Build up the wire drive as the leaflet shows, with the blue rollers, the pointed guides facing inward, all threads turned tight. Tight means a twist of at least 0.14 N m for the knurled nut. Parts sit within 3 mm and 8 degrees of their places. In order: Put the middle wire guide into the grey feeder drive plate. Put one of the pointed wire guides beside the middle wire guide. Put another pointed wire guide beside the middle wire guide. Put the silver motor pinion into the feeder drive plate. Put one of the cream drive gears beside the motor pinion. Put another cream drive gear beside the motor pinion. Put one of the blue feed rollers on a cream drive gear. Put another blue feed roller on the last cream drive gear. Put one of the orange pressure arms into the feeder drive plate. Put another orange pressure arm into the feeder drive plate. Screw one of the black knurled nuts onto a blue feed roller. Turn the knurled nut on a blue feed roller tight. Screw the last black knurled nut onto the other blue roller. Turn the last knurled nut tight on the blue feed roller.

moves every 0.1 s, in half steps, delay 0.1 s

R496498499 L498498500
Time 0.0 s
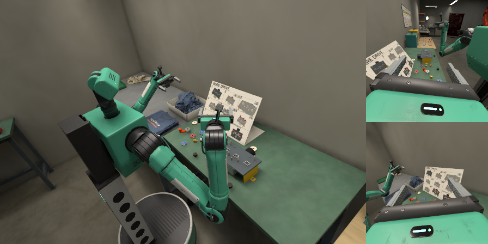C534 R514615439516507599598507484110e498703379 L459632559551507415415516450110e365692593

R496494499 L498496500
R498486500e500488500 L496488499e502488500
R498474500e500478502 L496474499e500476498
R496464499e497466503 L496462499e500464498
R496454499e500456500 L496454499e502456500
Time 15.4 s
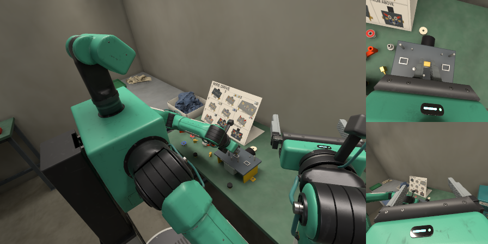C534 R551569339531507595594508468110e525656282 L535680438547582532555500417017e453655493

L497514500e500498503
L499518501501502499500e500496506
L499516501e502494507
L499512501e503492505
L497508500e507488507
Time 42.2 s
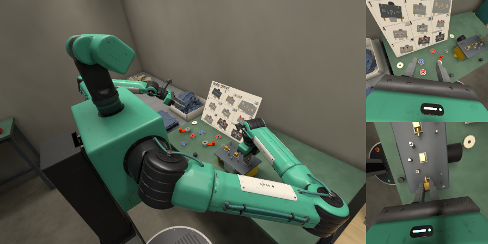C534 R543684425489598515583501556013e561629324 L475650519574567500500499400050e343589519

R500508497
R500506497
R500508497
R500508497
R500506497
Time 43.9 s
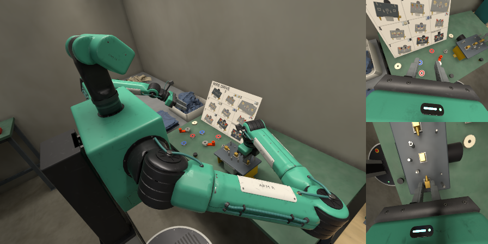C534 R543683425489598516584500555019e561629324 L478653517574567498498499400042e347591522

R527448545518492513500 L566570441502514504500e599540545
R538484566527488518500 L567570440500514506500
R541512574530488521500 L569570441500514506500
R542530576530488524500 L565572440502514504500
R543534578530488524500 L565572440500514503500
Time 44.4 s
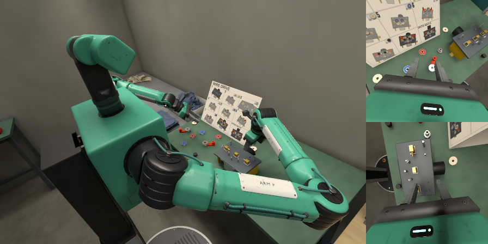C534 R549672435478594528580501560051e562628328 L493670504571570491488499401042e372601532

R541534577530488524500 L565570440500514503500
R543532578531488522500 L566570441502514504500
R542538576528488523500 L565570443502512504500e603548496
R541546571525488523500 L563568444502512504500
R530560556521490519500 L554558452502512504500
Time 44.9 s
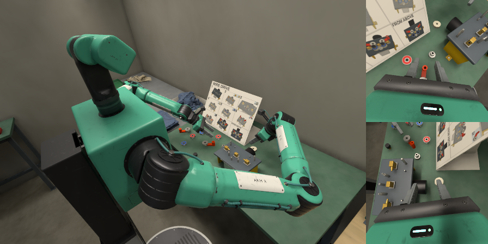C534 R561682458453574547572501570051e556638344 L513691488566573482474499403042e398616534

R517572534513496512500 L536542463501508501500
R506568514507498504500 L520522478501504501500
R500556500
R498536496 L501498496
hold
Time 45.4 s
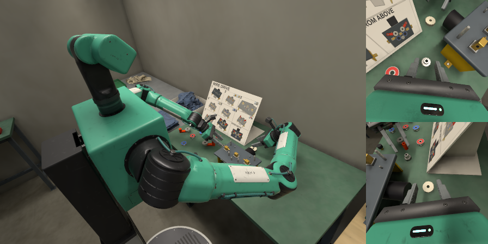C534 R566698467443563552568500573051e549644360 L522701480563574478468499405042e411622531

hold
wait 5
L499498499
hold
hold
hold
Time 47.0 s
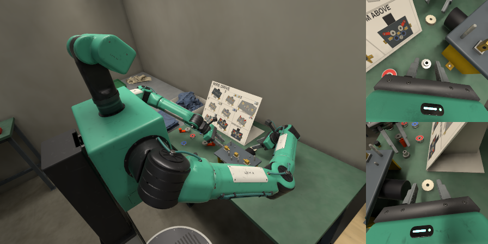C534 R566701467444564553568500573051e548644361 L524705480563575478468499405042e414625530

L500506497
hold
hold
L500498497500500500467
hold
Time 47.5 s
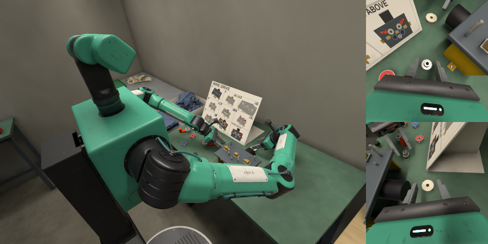C534 R566701467444564553568500573051e548644361 L525707479563574478468500405042e414627529

hold
L497500497
hold
L497500497500500500493
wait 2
L499484499
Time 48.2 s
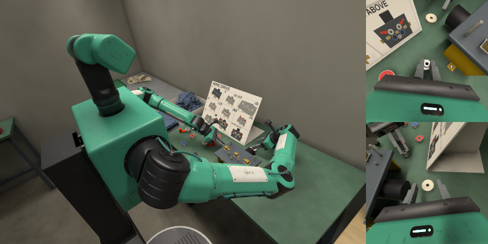C534 R566701467444564553568500573051e548644361 L525707479564574478468500405015e414627529

L500464497e508474509
L501434493
L501414490500502500500
L500400482500504500500
L500396470500504500500e508450512
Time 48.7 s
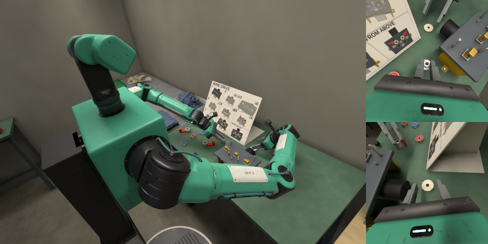C534 R566701467444564553568500573051e548644361 L525693478563574478467500406015e413621532

L502404453500506500500e516458509
L504414436500508500500e530470503
L504436418500510500500e544486496
L506454406500512500500e555498490
L505476395500514500500e568510481
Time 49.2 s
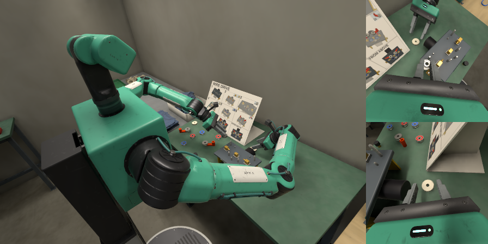C534 R566701467444564553568500573051e548644361 L526672463561574474461500408015e418612534

L507490391500514500500
L505502392500514500500
L503510401500514500500
L501526423500510500500e549532472
L500536449499506499500e531530477
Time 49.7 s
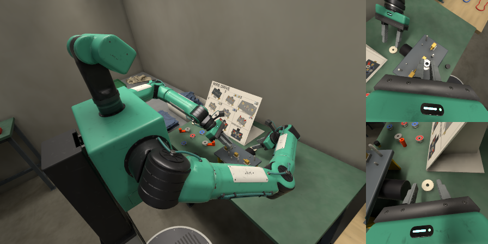C534 R566701467444564553568500573051e548644361 L528672437558575466450500413015e435618527

L499536475
L498526493
L497514500
hold
hold
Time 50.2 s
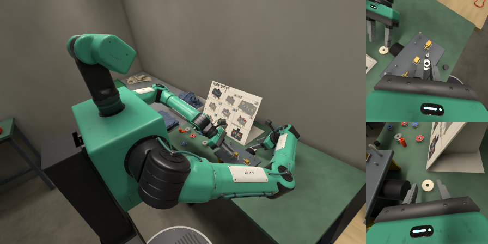C534 R566701467444564553568500573051e548644361 L528679433557574465449499414015e439624524

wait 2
L499500499501498501500
L499502499501496501500
L499502499501496501500
L499502499501496499500
L499506499
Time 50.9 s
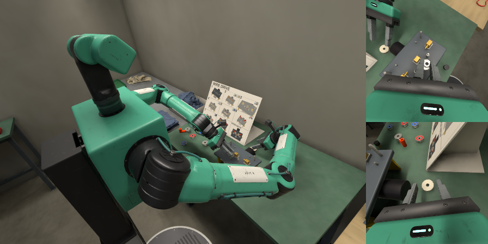C534 R566701467444564553568500573051e548644361 L528680433557575467450500413015e439624523

L497508497500498500500
L499508499
L499508499
L499506499
hold
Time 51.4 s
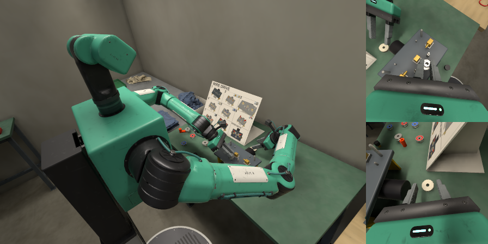C534 R566701467444564553568500573051e548644361 L528682433558575468452500412015e439626523

hold
hold
L499506499
L499514499
L499518499
L499514499
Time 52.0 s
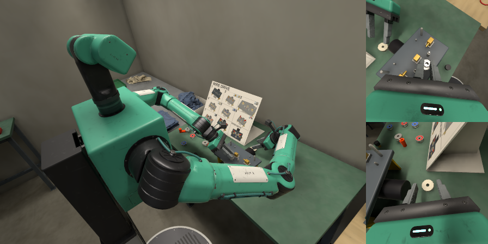C534 R566701467444564553568500573051e548644361 L528684433558575468452500412015e438628522

L497508497
hold
hold
L499502499501500501510
L499502499501500501507
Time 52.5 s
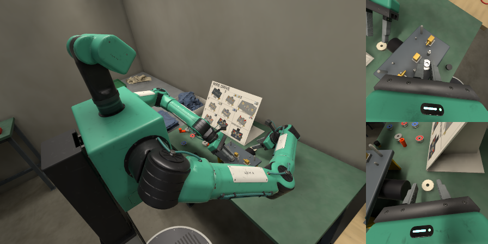C534 R566701467444564553568500573051e548644361 L528686433558575468452500412015e438629522

hold
hold
L497490497
L497474497e507478507
L495458509500500500540
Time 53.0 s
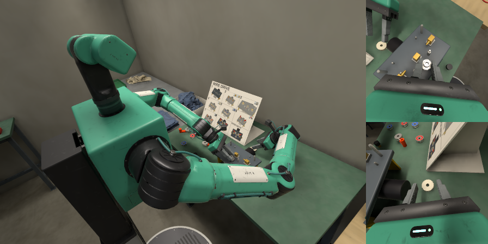C534 R566701467444564553568500573051e548644361 L528686433558575468452500412022e438629522

L490446526500498500540
L479456551499496499537
L469482577500492497500
L461508594500490497500e411476536
L459518600499490499500e408476531
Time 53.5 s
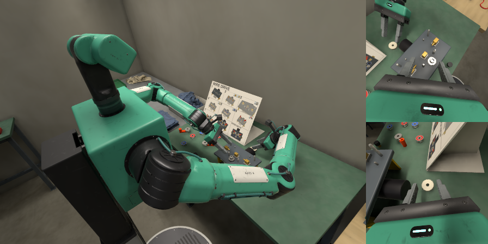C534 R566701467444564553568500573051e548644361 L524677443560574470455500411063e430621528

L460520601499490499500e407476526
L462522600498490496500e409476521
L463522598500490497500e419472516
L462522600500490497500e424472510
L460520599500490497500
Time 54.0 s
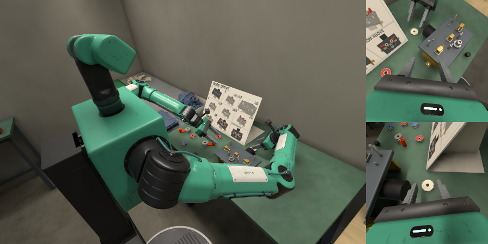C534 R566701467444564553568500573051e548644361 L514682470564573474463500407063e405615534

L460520599500490497500
L462520597500490497500
L463520598500490497500e453470501
L462520597499490499500e462468501
L463518598500490497500e470468500
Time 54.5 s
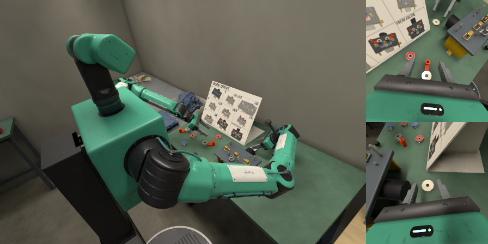C534 R566701467444564553568500573051e548644361 L504688496568571480471500404063e387608535

L464520594500490497500e480468501
L465518590501490499500e486472501
L467516585501490499500e479490497
L465516584501492499500e468518490
L464518588500492497500
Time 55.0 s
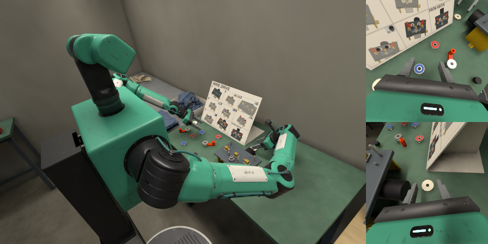C534 R566701467444564553568500573051e548644361 L495693519570570485479500402063e380601534

L463518593500492497500
L461520594500490497500
L464518591500490497500
L465516587501490499500
L473512570501494499500
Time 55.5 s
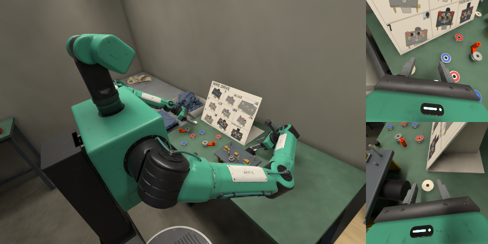C534 R566701467444564553568500573051e548644361 L485699545573568491488500401063e370608531

L481508548501496499500
L490504523
hold
hold
hold
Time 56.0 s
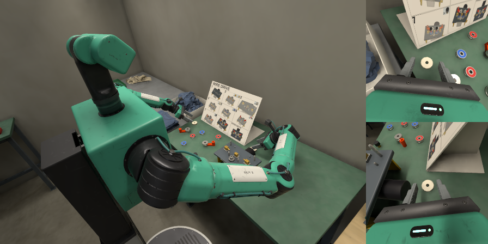C534 R566701467444564553568500573051e548644361 L481701557574567494491500400063e369611530

hold
L507508495500498500500
L514518494499498499500
L518528492
L517532493
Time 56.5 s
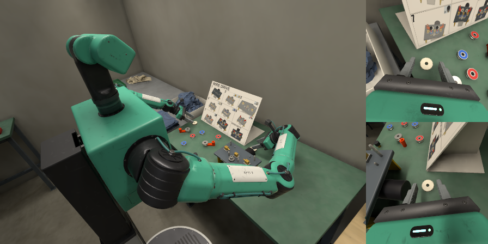C534 R566701467444564553568500573051e548644361 L483704556574567494492500400063e371613530

L512528495
L507520495
hold
hold
hold
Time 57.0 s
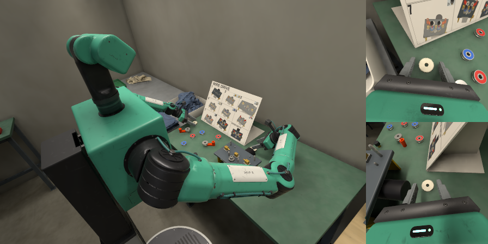C534 R566701467444564553568500573051e548644361 L485710556574566494492499400063e374618529

L500498497500500500466
hold
hold
hold
hold
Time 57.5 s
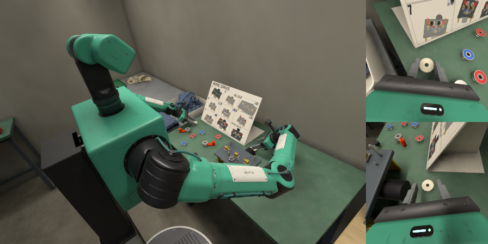C534 R566701467444564553568500573051e548644361 L486710556574566494492499400038e374618529

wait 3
L498480496
L502462489500502500500
L513446461500510500500
L524442428500520500500
L533448406500526500500
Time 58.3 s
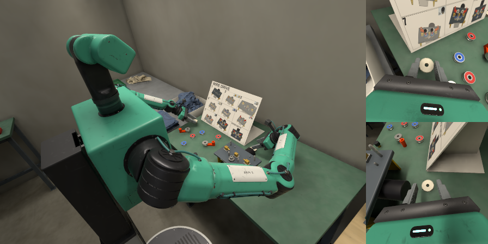C534 R566701467444564553568500573051e548644361 L487702551574566490488499401038e373614530

L537460396500530500500e523486510
L539468390500530500500
L536470390499530499500
L538470389499530499500
L536468390500530500500
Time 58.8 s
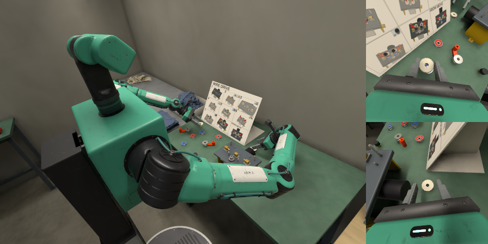C534 R566701467444564553568500573051e548644361 L496694527570566473465500406038e377610532

L538466389500530500500
L536468390500530500500e556498510
L536470390500530500500e560502508
L538468392500530500500e564506506
L536468390500530500500e568506505
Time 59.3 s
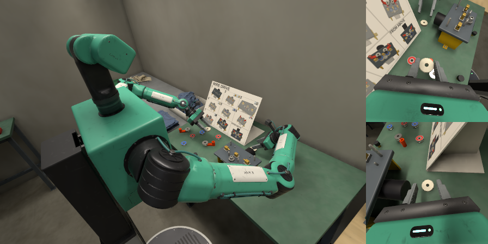C534 R566701467444564553568500573051e548644361 L506686496559566454439500421038e388609535

L536468390500530500500
L536468390500530500500
L536470390500530500500
L538468392500530500500
L536470390500528500500e596504486
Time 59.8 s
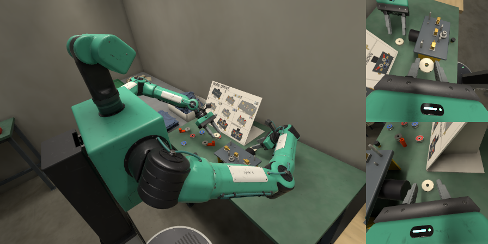C534 R566701467444564553568500573051e548644361 L516678468544566440420500440038e407611535

L535470392500528500500e601502480
L534478396500528500500e598508475
L529498413500524500500e583518473
L522520434500518500500e565526472
L509530463e537528480
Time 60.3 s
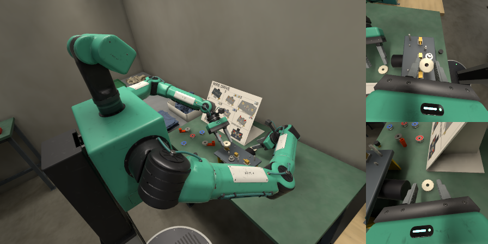C534 R566701467444564553568500573051e548644361 L525675443529567431408499461038e431612530

L502524486499504499500e513524488
L497514500e505512494
L497504500e503504497
Le501502499
hold
